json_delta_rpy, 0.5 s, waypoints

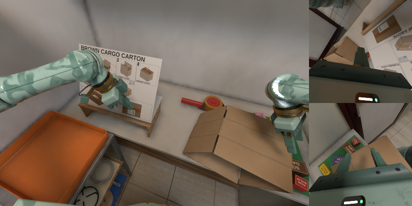R 354 -456 234, -46 -46 -76, -71 71 -1, 60. L 432 128 280, 11 -44 -89, 97 25 0, 0. Base. Head 5 49. Camera 110 6 672, 66 6 -75, 9 -100 0

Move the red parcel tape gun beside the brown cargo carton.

{"right": {"position": {"x": 0.3, "y": 0.2, "z": -0.1}}, "left": {"position": {"x": 0.4, "y": 0.1, "z": -0.2}}, "base": {"forward": 63.0, "left": -9.7, "turn_left": 14.0}}
